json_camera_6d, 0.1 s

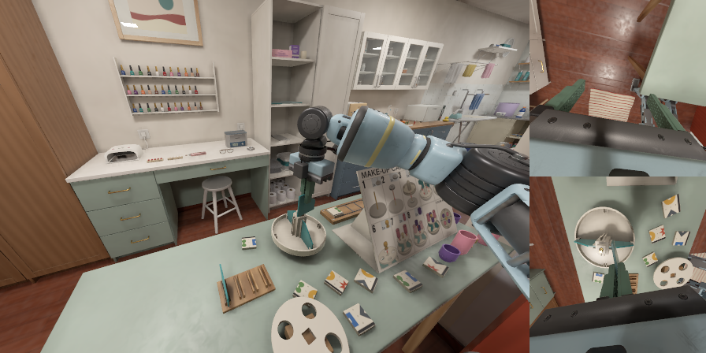R 118 61 502, 0 90 43, 58 35 -74, 3. L -478 301 90, -1 89 45, 93 -16 33, 110. Base. Camera 479, 0 -90 -44
{"right": {"position": [0.118, 0.061, 0.502], "rotation": [0.817, -0.247, 0.521, 0.577, 0.353, -0.737], "gripper": 0.003}, "left": {"position": [-0.478, 0.301, 0.090], "rotation": [-0.372, -0.419, 0.828, 0.928, -0.163, 0.335], "gripper": 0.110}, "base": [0.000, 0.000, 0.000]}

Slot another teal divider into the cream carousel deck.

{"right": {"position": [0.145, 0.046, 0.538], "rotation": [0.918, -0.179, 0.354, 0.397, 0.401, -0.825], "gripper": 0.000}, "left": {"position": [-0.478, 0.301, 0.091], "rotation": [-0.372, -0.418, 0.829, 0.928, -0.162, 0.335], "gripper": 0.110}, "base": [0.000, 0.000, 0.000]}
